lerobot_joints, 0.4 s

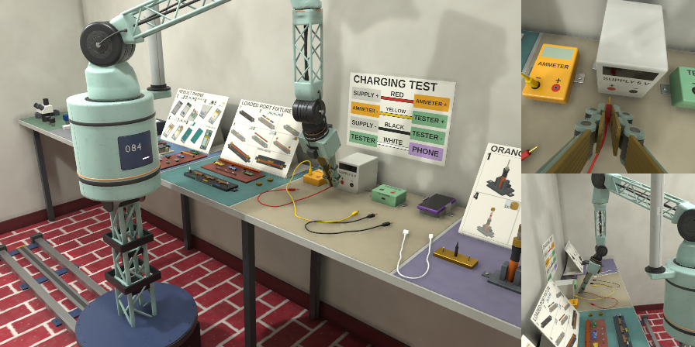R joints -39 64 114 -56 -28 6, 544 581 59, -1 48 -87, 100 0 -2, 10. Torso joints 325. Base. Camera 1479 -757 670, -66 67 -34, 71 70 -1
{"j1.pos": -38.8, "j2.pos": 63.5, "j3.pos": 114.3, "j4.pos": -56.2, "j5.pos": -27.8, "j6.pos": 5.8, "grip.pos": 6, "t1.pos": 325.1, "forward.pos": 0.0, "left.pos": 0.0, "turn_left.pos": 0.0}

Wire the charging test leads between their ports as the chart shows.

{"j1.pos": -39.4, "j2.pos": 63.9, "j3.pos": 113.9, "j4.pos": -53.9, "j5.pos": -28.3, "j6.pos": 4.0, "grip.pos": 0, "t1.pos": 325.1, "forward.pos": -0.1, "left.pos": 0.1, "turn_left.pos": 0.0}
